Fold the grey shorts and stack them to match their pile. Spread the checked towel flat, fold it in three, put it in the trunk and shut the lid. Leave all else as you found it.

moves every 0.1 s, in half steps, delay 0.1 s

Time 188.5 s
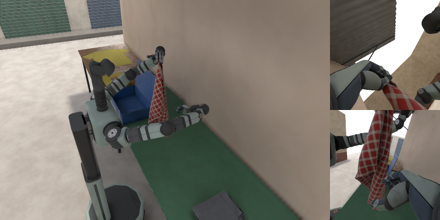C537 R528725531436577496475484596048t512509605i518570605m503570605r489571602e506696465 L494646561502547412499588547000t513456601i520456604m503452605r489458602e440691607

R480478537479486501500t500499500i500500499m500499500r500499500
R482484527484488501500t500504500i500498500m500498500
R486490515489492499500t500499500i500501500m500499500
hold
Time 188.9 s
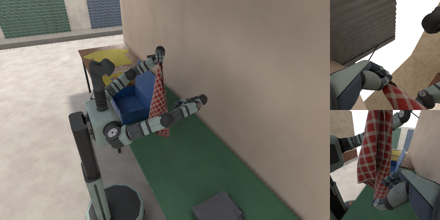C537 R525720539437575477464499593045t513511605i518568605m503569605r489569602e504695481 L494646562502547412500588547000t513456601i520456604m503452605r489458602e440691607

hold
R496498496500500500500
Rm500501500
hold
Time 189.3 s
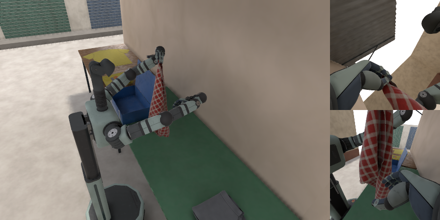C537 R524720538438575476464500593046t512510605i518569605m503568605r489569602e504695482 L494646562502547412500588547000t513456601i520456604m503452605r489458602e440691607

hold
R495500497
R494502495
hold
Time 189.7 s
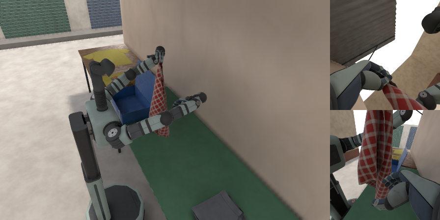C537 R524720539438574476464500593046t512510605i518569605m503569605r489569602e504695481 L494646562502547412500588547000t513456601i520456604m503452605r489458602e440691607

hold
hold
hold
hold
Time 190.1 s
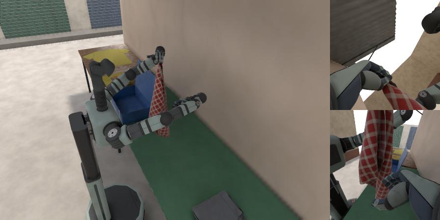C537 R524720538438575476464500593046t512510605i518569605m503569605r489569602e504695481 L494646562502547412500588547000t513456601i520456604m503452605r489458602e440691607

hold
hold
hold
hold
hold
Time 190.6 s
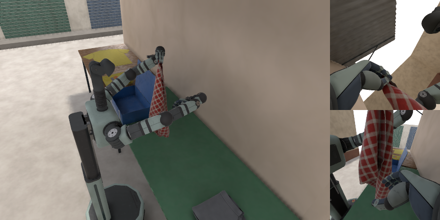C537 R524720538438575476464500593046t512510605i518569605m503569605r489569602e504695481 L494646562502547412500588547000t513456601i520456604m503452605r489458602e440691607

hold
hold
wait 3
R496492504499504502500t500501500i500499500m500499500r500499500
R497484514499506502500i500498500m500498500r500498500
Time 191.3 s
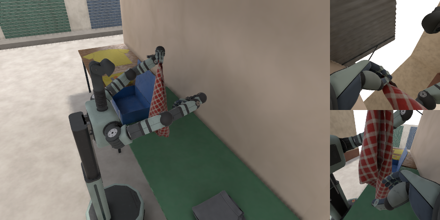C537 R524720539438574476464500593046t512510605i518569605m503569605r489569602e504695481 L494646562502547412500588547000t513456601i520456604m503452605r489458602e440691607

R496476525499510502500t500503500m500499500
R494472535500514504500t501509499i500495500m500497500r500497500
R489470539500516504500t500502500i500498500
R486472538498516504500t500505499i500496499m500497499r500497500
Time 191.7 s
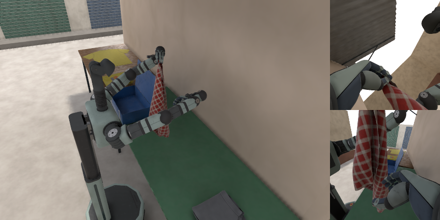C537 R524715545434572481472500596038t513515604i518565605m503567605r489567602e502695487 L494646562502547412500588547000t513456601i520456604m503452605r489458602e440691607

R480474535498514504500t500499500i500499500m500499500r500499500
R477478533499510502500t500503500i500498500m500499500r500497500
R471482535t500508499i500496500m500497500
R469484536t500501500i500498500r500497500
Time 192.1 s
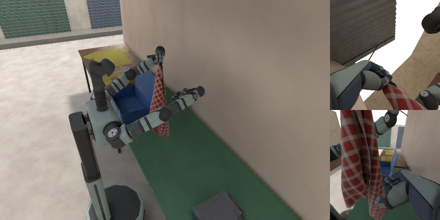C537 R521710553431571486480500598034t513517604i518563605m503565605r489564602e500693490 L494646562502547412500588547000t513456601i520456604m503452605r489458602e440691607

R472488529t500502500i500499500m500499500
R478492518t500496500i500501500m500499500
R486496506t500497500
hold
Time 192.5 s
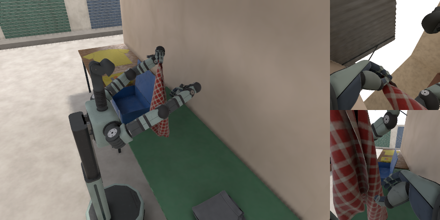C537 R517708559431571486480501598031t513519604i518561605m504562605r490562602e499692493 L494646562502547412500588547000t513456601i520456604m503452605r489458602e440691607

R496500496
hold
hold
hold
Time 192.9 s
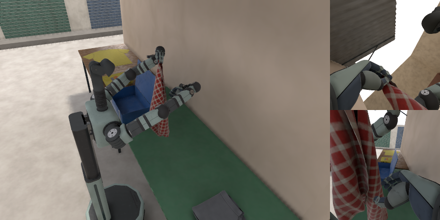C537 R517707559431571486480500598032t513517604i518562605m504562605r490562602e499692493 L494646562502547412500588547000t513456601i520456604m503452605r489458602e440691607

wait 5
R496500496
hold
R494500495502502501500
R495500493501508503500
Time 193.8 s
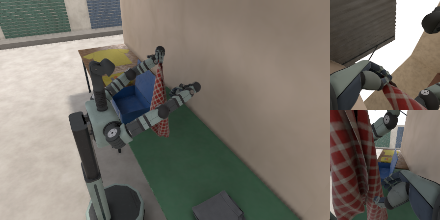C537 R517708559431571486480500598032t513517604i518562605m504562605r490562602e499692492 L494646562502547412500588547000t513456601i520456604m503452605r489458602e440691607

R496500491500512504500t500501500
R495502488499518506500t500506500i500497500m500499500
R495502487501522507500t500501500i500501500m500500501r500499500
R495504487501522507500t500505500i500498500m500498500
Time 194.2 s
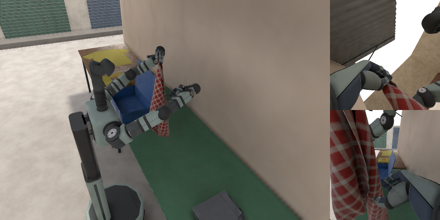C537 R516708558427568493491500600029t513520604i518560605m504561605r490562602e501689482 L494646562502547412500588547000t513456601i520456604m503452605r489458602e440691607

R493504487500524509500t500498500i500500501m500499500
R493504487500526509500i500499500
R493506487500526509500t500498500
R492506489502524510500
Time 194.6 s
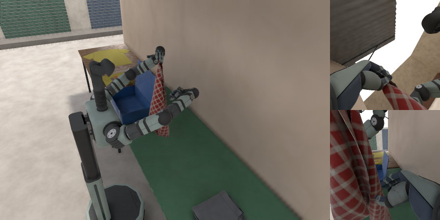C537 R515709556423563507509499600029t513519604i518560605m504561605r490561602e502687470 L494646562502547412500588547000t513456601i520456604m503452605r489458602e440691607

R490506488502524510500t500502500i500498500m500499500r500499500
R490506488501524507500t500506499i500496499m500498499
R487506491500518504500t500501500i500501500m500499500r500499500
R482506496i500501500
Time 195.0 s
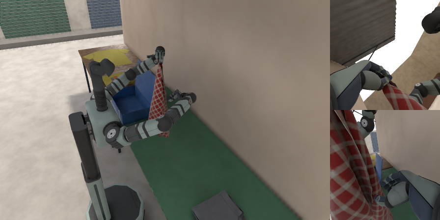C537 R514710555421558521526500597024t513522604i518557605m504559605r490560602e502688459 L494646562502547412500588547000t513456601i520456604m503452605r489458602e440691607

R479508503r500499500
R474508507
R474506507i500501500
R478504505t500504500i500498500m500499500
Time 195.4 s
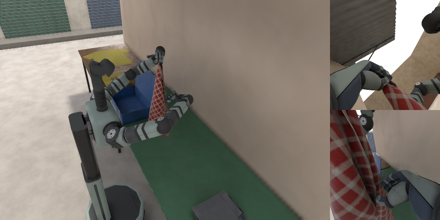C537 R510712556421558522527500596026t513520604i518559605m504559605r490559602e502688457 L494646562502547412500588547000t513456601i520456604m503452605r489458602e440691607

R485504504500500500500t500500501i500500501
Rt500502500i500499500r500497500
Rt500498500r500500499
Rr500501500
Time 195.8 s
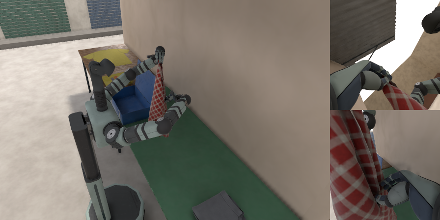C537 R507713556421558522527500596024t513522604i518558605m504559605r490558602e502688457 L494646562502547412500588547000t513456601i520456604m503452605r489458602e440691607

hold
hold
hold
R497498501
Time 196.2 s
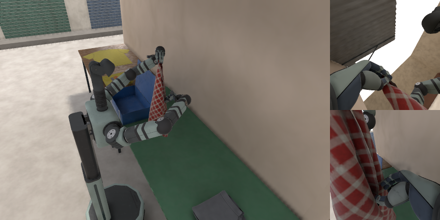C537 R508713556421558522527500596025t512520604i518558605m504559605r490559602e502688457 L494646562502547412500588547000t513456601i520456604m503452605r489458602e440691607

R499496502
hold
hold
R496500498
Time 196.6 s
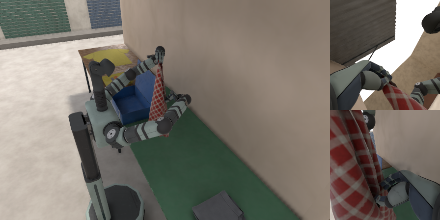C537 R508712557421558522527500596026t512520604i518558605m504559605r490559602e502688458 L494646562502547412500588547000t513456601i520456604m503452605r489458602e440691607

hold
hold
hold
hold
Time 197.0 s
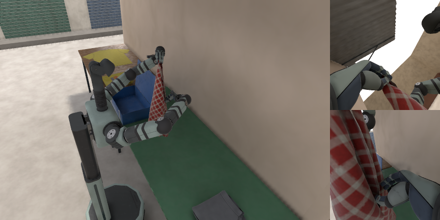C537 R508713557421558522527500596026t512520604i518558605m504559605r490559602e502688458 L494646562502547412500588547000t513456601i520456604m503452605r489458602e440691607

hold
hold
hold
hold
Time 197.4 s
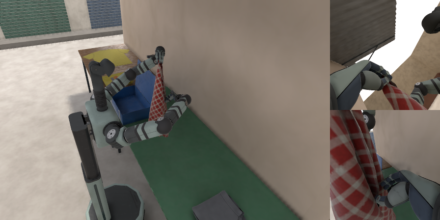C537 R508713557421558522527500596026t512520604i518558605m504559605r490559602e502688458 L494646562502547412500588547000t513456601i520456604m503452605r489458602e440691607

hold
hold
hold
hold
hold
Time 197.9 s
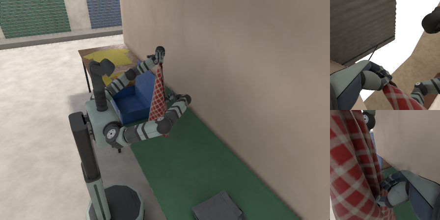C537 R508713557421558522527500596026t512520604i518558605m504559605r490559602e502688458 L494646562502547412500588547000t512456601i520456604m503452605r489458602e440691607

hold
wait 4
R493500501
R487502505r500499500
R479504505
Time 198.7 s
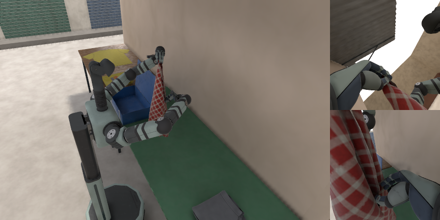C537 R507713557421558522527500596026t512520604i518558605m504559605r490559602e502688458 L494646562502547412500588547000t513456601i520456604m503452605r489458602e440691607

R477508506t500501500m500499500
R479510503t500504500i500499500r500496500e498496504
R484512501t501509498i500496499m500498499r500495500
R487514498t501514497i500493499m500496499r500495500
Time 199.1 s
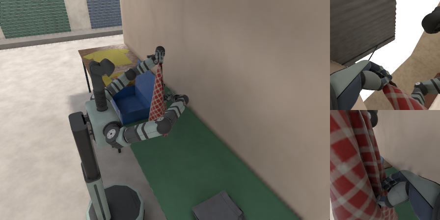C537 R503715558421558522527500596023t513522604i518558605m504558605r490557602e501687457 L494646562502547412500588547000t512456601i520456604m503452605r489458602e440691607

R491518496t501514496i500492498m500495499
R495520493r500498500
R496520491t500503499i500497500m500497500r500497500
R497516492t500497501i500500501m500499500r500497500
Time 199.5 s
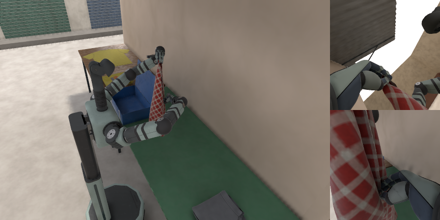C537 R502719557421558522527500596002t514537601i518549603m504553604r490553602e501688456 L494646562502547412500588547000t512456601i520456604m503452605r489458602e440691607

R498512495t499495502i500502501r500497500
Rt499494503i500502501m500500501
Rt499495502i500502501r500498500
hold
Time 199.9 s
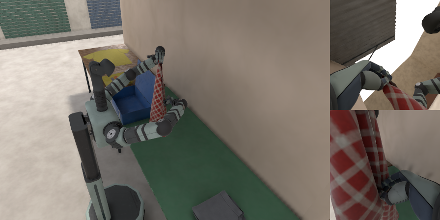C537 R502721556421558522527500596008t513531603i518551604m504552605r490549602e502689455 L494646562502547412500588547000t512456601i520456604m503452605r489458602e440691607

Rr500498500
Rt500499501
Rt500499501
hold
